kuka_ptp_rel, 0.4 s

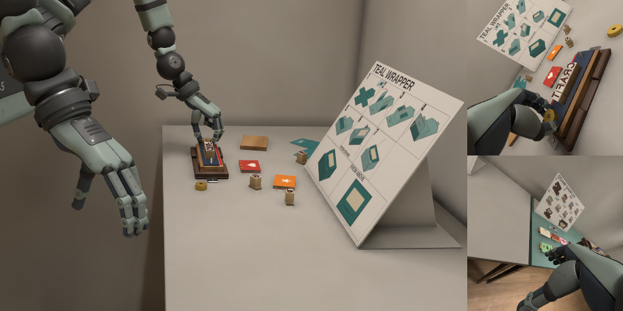R joints 149 64 40 115 69 10 -28, 483 -379 175, 0 0 -100, 94 -34 0, 81, tips 13 -10 103, 18 89 104, 3 90 105, -11 90 102. L joints 147 32 -29 126 -19 17 -45, 421 378 43, 0 0 -100, -100 1 0, 16, tips 13 -27 104, 20 -57 105, 4 -55 105, -8 -36 47. Torso joints 673. Base. Camera 738 -972 461, -17 93 -31, 98 19 4

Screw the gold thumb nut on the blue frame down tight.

L: PTP_REL {A1 -0.04, A2 0.36, A3 -0.42, A4 -1.01, A5 -1.10, A6 -2.19, A7 -2.54}
L: GRIP(1.5)
L: SET_thumb({thumb_x -0.6, thumb_y 8.6, thumb_z 3.5})
L: SET_index({index_x 0.6, index_y -3.0, index_z 1.2})
L: SET_middle({middle_x -0.9, middle_y -4.4, middle_z 2.1})
